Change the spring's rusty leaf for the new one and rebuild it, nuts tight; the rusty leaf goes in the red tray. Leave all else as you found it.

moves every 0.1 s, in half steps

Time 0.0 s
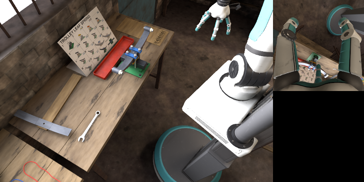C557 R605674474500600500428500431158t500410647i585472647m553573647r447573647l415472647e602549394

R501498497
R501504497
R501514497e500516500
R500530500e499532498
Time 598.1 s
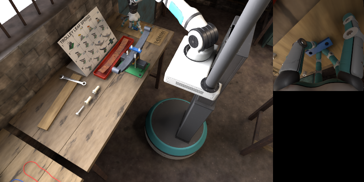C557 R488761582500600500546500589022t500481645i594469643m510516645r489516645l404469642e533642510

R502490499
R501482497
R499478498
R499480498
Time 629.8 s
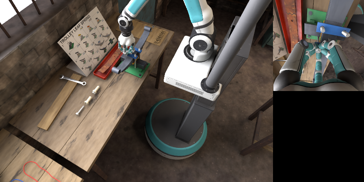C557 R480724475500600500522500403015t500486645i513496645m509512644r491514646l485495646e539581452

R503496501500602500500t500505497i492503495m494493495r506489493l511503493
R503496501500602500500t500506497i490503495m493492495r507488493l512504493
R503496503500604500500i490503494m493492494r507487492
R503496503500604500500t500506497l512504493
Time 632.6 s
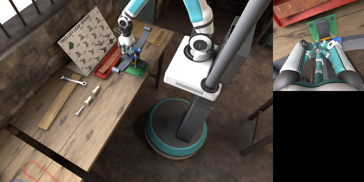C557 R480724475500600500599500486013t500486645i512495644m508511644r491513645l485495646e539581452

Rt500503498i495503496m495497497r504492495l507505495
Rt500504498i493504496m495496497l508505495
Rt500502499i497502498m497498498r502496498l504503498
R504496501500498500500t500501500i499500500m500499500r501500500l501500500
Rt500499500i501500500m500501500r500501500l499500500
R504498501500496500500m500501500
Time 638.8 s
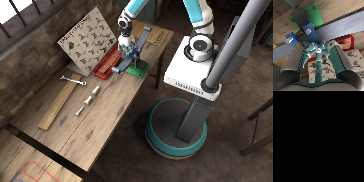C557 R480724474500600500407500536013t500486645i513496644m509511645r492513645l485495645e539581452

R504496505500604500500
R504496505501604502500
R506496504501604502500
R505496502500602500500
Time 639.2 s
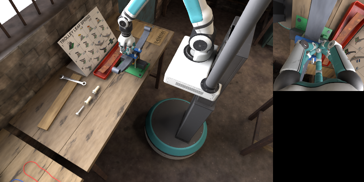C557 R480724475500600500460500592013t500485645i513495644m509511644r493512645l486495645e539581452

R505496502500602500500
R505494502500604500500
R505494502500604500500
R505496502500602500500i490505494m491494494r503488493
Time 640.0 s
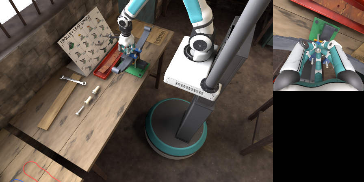C557 R480724475500600500592500540013t500485645i512496644m508511644r491512645l485494646e539581452

R504494501501596502500
R504494501500588500500
R504494501500560500500l512507492
R504494501500526500500
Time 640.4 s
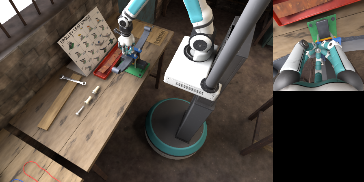C557 R480724475500600500599500487013t500485645i512496644m507511644r491512645l484494646e539581452

hold
hold
R504494501500498500500t500505497i494503496m495495496r503492495l509505495
R504494501500496500500t500501499i498501499m499499499r501497499l503501499
Rt500499500i501500500m500501500r500501500l499500500
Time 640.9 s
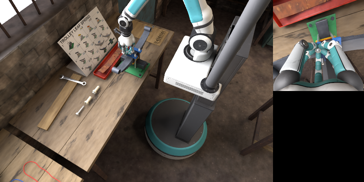C557 R480724475500600500599500487014t500485645i513496644m508511644r491512645l484494646e539581452

R504496501500496500500m500501500
R503496501500496500500t500499500i501500500m500501500r499501500
R503498501500488500500m501501500l499500500
R503498501500454500500t500497500i503499500m502503500r498503500l497499500
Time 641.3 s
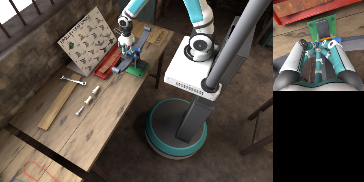C557 R480724475500600500600500492017t500483646i514496644m508513644r490514646l482494646e539581452

R503498501500416500500t500497499l497499499
R503498501500400500500t500497499m502502500r498502500
R503498501500398500500t500498500i502499500m502502500r499502500l499500500
R503498501500396500500t500498501i503499501m502502501r498502500
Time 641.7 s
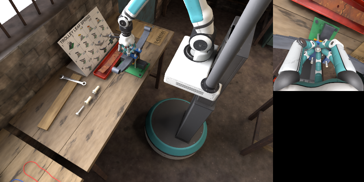C557 R480724475500600500582500558023t500479645i517495644m510515644r488516646l480493645e539581452

R502500499500396500500i504499502m503503502r499502501l499500501
R502500499500398500500t500498501i504499502r499502501
R503498501500398500500
R504498501500396500500m501501501
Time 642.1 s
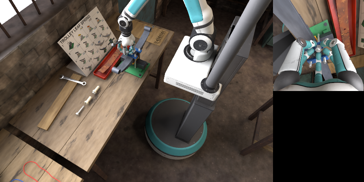C557 R480724475500600500517500599028t500477646i521493646m513518646r487518646l479493646e539581452

R504498501500396500500l499500500
R503498501500396500500
R503498501500398500500
R503498501500398500500
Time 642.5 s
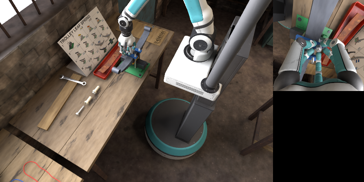C557 R480724475500600500441499581029t500477646i521493646m513518647r487518646l478493646e539581452

R503498501500396500500
R503498501500396500500
R503498501500398500500
R503498501500398500500
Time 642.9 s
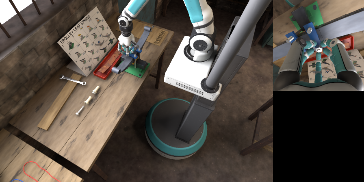C557 R480724475500600500401500516029t500477646i521493646m513518647r487518646l478493646e539581452

R503498501500396500500
R503498501500396500500
R503498501500396500500
R503498501502396499500
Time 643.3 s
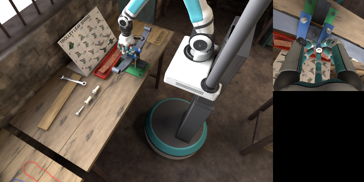C557 R480724475500600500420500441029t500477646i521493646m513518647r487518646l478493646e539581452

R504498501502398499500
R504498499500398500500
R502500499500396500500
R503500501500396500500
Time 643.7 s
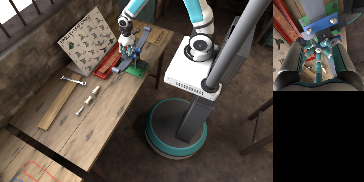C557 R480724475500600500486500401029t500477646i521493646m513518647r487518646l478493646e539581452

R503498501500398500500
R503498501500404500500
R503498501500412500500
R503498501500440500500
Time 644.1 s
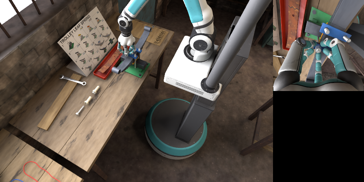C557 R480724475500600500555500417029t500477646i521493646m513518647r487518646l478493646e539581452

R503498501498474501500
hold
hold
Rm499499500
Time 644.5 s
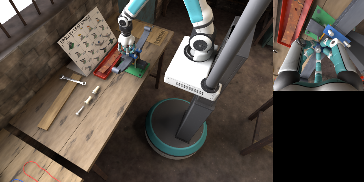C557 R480724475500600500565500424029t500477646i521493646m513518647r487518646l478493646e539581452

R503498501500502500500t500503500i497501500m497497500r502497500l503501500
R503498501500504500500t500504500i496501500m497496500r502496500l504501500
Rt500504500i495501500m497495500r503496500
R504498499501504502500t500504500i495501500m497496499r503496500l504502500
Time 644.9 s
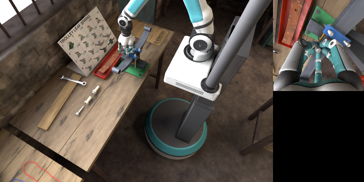C557 R480724475500600500563500422021t500481646i518494647m510514647r489515647l481494646e539581452

Rt500504500i496501500r503496500l504502500
R503498501500502500500t500504500i497501500m499498500l504502500
R503498501500504500500t500503498i495502497m497495497r503496497l505501497
R503500501500512500500t500505497i491503495m494491495r506492494l509502495
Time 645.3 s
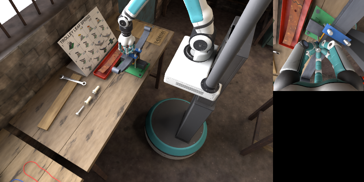C557 R480724475500600500560500420015t500484646i514495646m509512646r491513647l484495646e539581452

R503500501500546500500t500506496i490503494m493491494r506491493l510502494
R503498501500582500500i492503496r505492495l509502495
R503496503500598500500t500506496i491503494m493492494r505491494l510502494
R503496503500602500500t500507496i490504494m492491493r506489493l512502493
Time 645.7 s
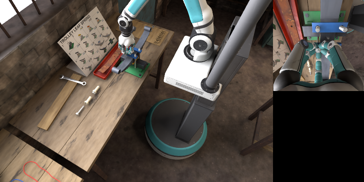C557 R480724475500600500504500400013t500485645i513496645m508511646r492512646l484496646e539581452

R503496503500604500500t500508496i488504493m491489492r507488492l513502493
R503496503500604500500i489504493
R501496504500604500500l513502493
R501496504501604502500
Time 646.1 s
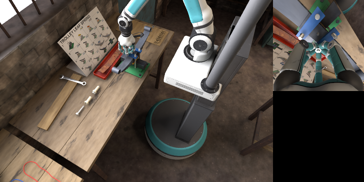C557 R480724474500600500431500427013t500485645i513496645m508511646r492512646l485496645e539581452

R503496503501602502500
R503496503500602500500
R504496505500604500500
R504496505500604500500
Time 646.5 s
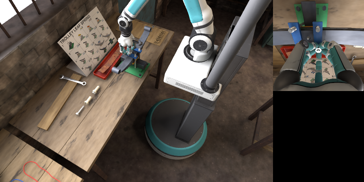C557 R480724474500600500400500497013t500485645i513496645m509511646r493512645l485496645e539581452

R504496505500604500500m489490491r505487492l513501493
R504496505500602500500
R506496504500602500500
R506496504500604500500
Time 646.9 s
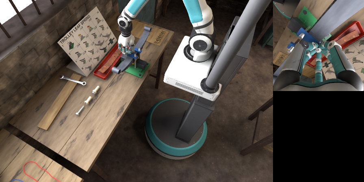C557 R480724475500600500427500569013t500484646i514496645m509510645r492512645l485496645e539581452

R506496504500604500500
R505496502500602500500
R505496502500602500500t500509495m489491492r504488493l512501493
R507494502500604500500
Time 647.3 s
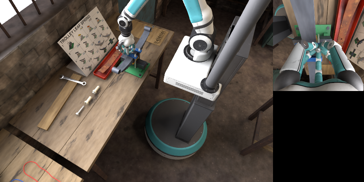C557 R480724475500600500498500600013t500484646i513495645m508510645r492511645l485495645e539581452

R507494502500604500500
R507496502500604500500
R507496502500604500500
R506494500500602500500
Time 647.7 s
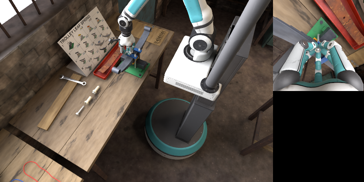C557 R480724475500600500570500572013t500484646i513495645m507510645r491511645l485495646e539581452

R504494501500602500500i489504494m491491493r506490494
R504494501500602500500
R504494501500598500500
R504496501500588500500
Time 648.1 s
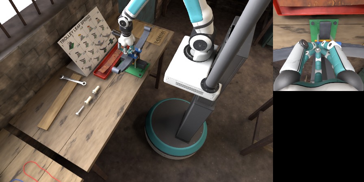C557 R480724475500600500600500505013t500484646i513496645m507510645r491511646l485495646e539581452

R503494501500560500500
R503494501500526500500
Rt500508496i492502496m493492495r505491495l511502494
Rt500507496i494501497m495494496r503493496l509501495
hold
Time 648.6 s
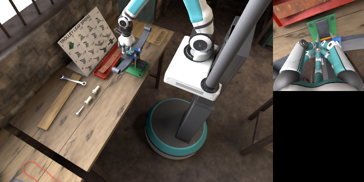C557 R480724475500600500599500486013t500484646i513495646m507511646r491511646l484494646e539581452

hold
Rl510502495
R502492499
hold
Ri493501496m494493495r504492495
Rt500509495i491501495m493492493r505491494l512502493
Ri490502494m492490493r506490493l513503493
Rt500507496i492501496m494493495r505492495l510502495
R503492501500498500500t500502499i498500499m498498499r501498499l503501499
Rt500499500i501500500m500501500r500501500l499500500
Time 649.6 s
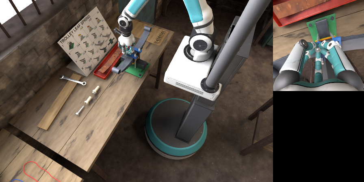C557 R480724475500600500599500487014t500483646i514495646m507511646r490512646l484495646e539581452

R503494501500496500500m501501500r499501500
Rt500499500i501500500l499499500
R503498501500496500500t500499500i501499500m501501500r499501500
R502498499500488500500t500496500i503499500m502503500r498502500l497499500
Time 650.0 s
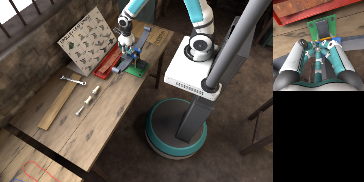C557 R480723475500600500600500491018t500481646i515495646m508513646r489513646l482494646e539581452

R504498499500450500500t500495500i506498500m505506500r497505500l495498500
R504498501500414500500t500497500i506498500l496499500
R503500501500400500500t500498500r498504500
R503500501500398500500
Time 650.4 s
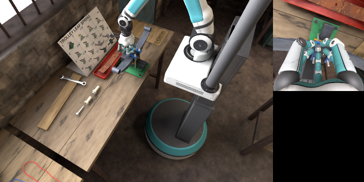C557 R480723475500600501586500551028t500477646i521493646m513518646r487518646l478493646e539581451

R503498501498396501500
R504498501498396501500
R504498501500398500500
R503498501500398500500
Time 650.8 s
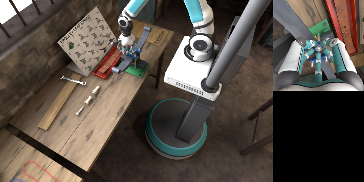C557 R480723475500600500524500597030t500477646i521493646m513518646r486518646l478493646e539581452

R503498501500396500500
R503498501500396500500
R503498501500396500500
R503498501500396500500
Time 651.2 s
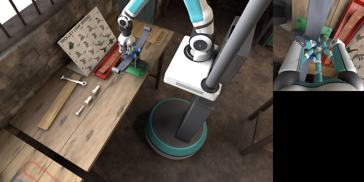C557 R480723475500600500448500585030t500477646i521493646m513518646r486518646l478493646e539581452

R503498501500398500500
R503498501500398500500
R503498501500396500500
R503498501500396500500
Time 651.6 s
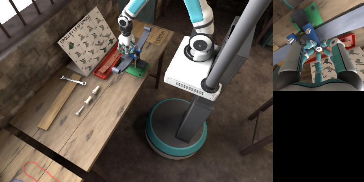C557 R480723475500600500403500523030t500477646i521493646m513518646r486518646l478493646e539581452

R503498501500398500500
R502500499500398500500
R504500499500396500500
R503498501500396500500
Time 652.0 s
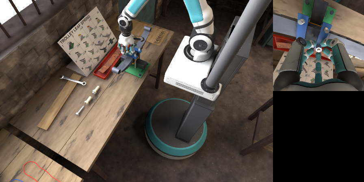C557 R480723475500600500415500447030t500477646i521493646m513518646r486518646l478493646e539581452

R503498501500398500500
R503498501500398500500
R503498501500396500500
R503498501500396500500
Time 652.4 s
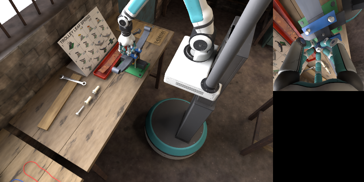C557 R480723475500600500478500402030t500477646i521493646m513518646r486518646l478493646e539581452

R504498501500396500500
R504498501500398500500
R503498501500404500500
R502498499500414500500
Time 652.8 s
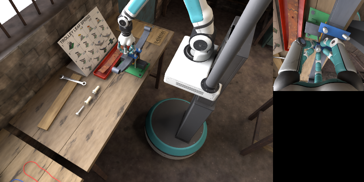C557 R480723475500600500550500414030t500477646i521493646m513518646r486518646l478493646e539581452

R502498499501444502500
R503498501501478502500
hold
hold
hold
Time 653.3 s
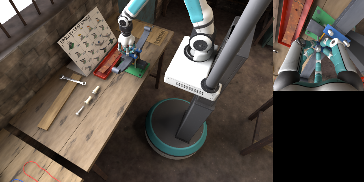C557 R480723475500600501564501423030t500477646i521493646m513518646r486518646l478493646e539581451

hold
R504500501
R504502501
hold
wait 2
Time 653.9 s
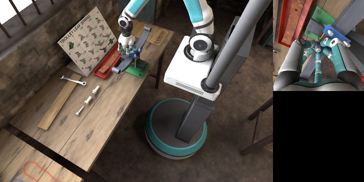C557 R480724475500600501564501423030t500477646i521493646m513518646r486518646l478493646e539581452

R503498501500502500500t500503500i497501500m498497500r502498500l504501500
R503498501500504500500t500504500r503497500
Ri496501500m498497500l505502500
R502498499498502501500t500504500i496502500m498496500r503496500l505502500
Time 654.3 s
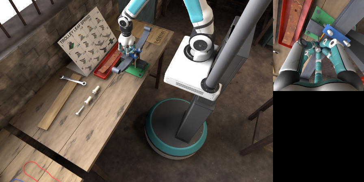C557 R480724475500600500563500422023t500481646i518494646m511516646r489516646l482494647e539581452

R502498499498504501500t500504500i496502500m498496500l505502500
R503498501500504500500t500504500i496502500m498496500r502496500l503501500
R503500501500510500500t500501499i497501498m498498498r502497498l504501497
R504500501500544500500t500503498i494502496m496495496r504494496l508502495
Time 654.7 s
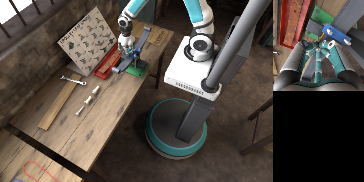C557 R480724475500600500555500417016t500484646i515495646m510513646r491513646l485495646e539581452

R504498501500582500500t500505496i492503494m494493494r506492494l510503493
R503498501500598500500t500506497i492503495l511503494
R503496503500602500500t500507497i491503495m494493495r506492495l512503494
R503496503500602500500t500507496i490504494m493491494r506490494l513503493
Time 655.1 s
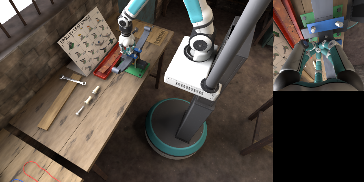C557 R480724475500600500485500401014t500485645i514495645m509512645r492513645l485497646e539581452

R503496501500602500500t500507496i489504494r506489493l514502493
R504496501500596500500
R505496502500586500500
R505496502500566500500l514501492
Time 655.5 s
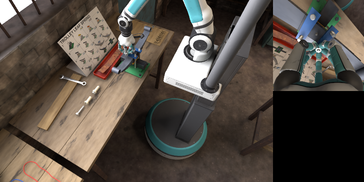C557 R480724475500600500426500433014t500485645i514495645m509512645r493513645l486497646e539581452

R503496503500534500500
Ri489505493m492491493r504488493l514499492
hold
hold
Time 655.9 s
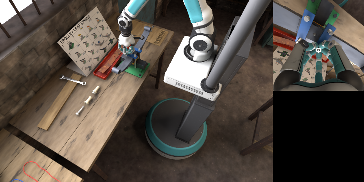C557 R480724475500600500420500440014t500485645i514495645m510512645r493513645l486497645e539581452

R505496502500530500500
R505496502500560500500
R505496502500572500500
R505496502500574500500i489506493m491491493r503488493l513498493
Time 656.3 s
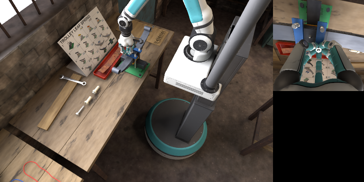C557 R480724475500600500402500479014t500485645i514495645m510511645r493513645l486497645e539581452

R505496502501574502500
R505496502501574502500
R505496502500574500500
R505496502500574500500m490493493r502489494l513496493
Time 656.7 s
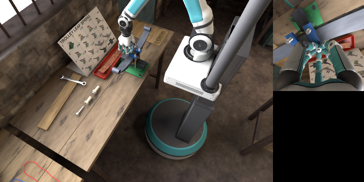C557 R480724475500600500406500535013t500485645i515496645m510511645r493512644l487497645e539581452

R504496501500574500500
R504496501500574500500
R505496502500574500500
R505496502498572501500
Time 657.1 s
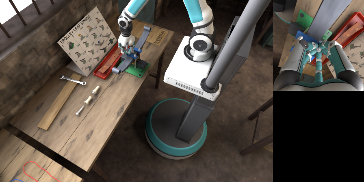C557 R480724475500600500439500579013t500484645i515495645m510511644r493512644l487497645e539581452

R504496501498572501500
R504496501500574500500t501509496m490494495r501490496l513495494
R504496501500574500500
R504496501500574500500t501509495l514494494
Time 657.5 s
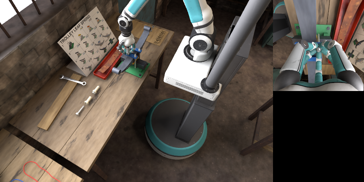C557 R480724475500600500490500599013t500484646i514495645m509510645r493512645l486497646e539581452

R504496501500576500500
R504496501500574500500
R504496501500574500500t501509495i489507493r500489495l514498492
R506496500500574500500r500487494l510507494
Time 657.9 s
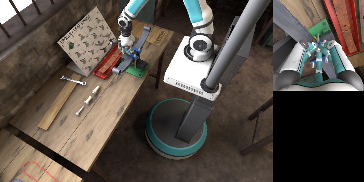C557 R480724475500600500545500589013t500485645i513495645m509510645r493513645l490489645e539581452

R506496500500574500500t501508495l508509494
R504496501500574500500
R505496502500574500500t501508495r499485493l509509493
R507496502500574500500t501507496i491507494
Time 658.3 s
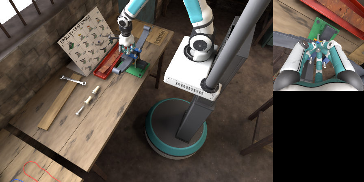C557 R480724475500600500585500552013t500486645i512494644m510509645r493514645l487491646e539581452

R506498500500576500500
R506498500500576500500
R507496502500574500500t501507496i492509494m486496493r506490494l512506493
R507496502500568500500
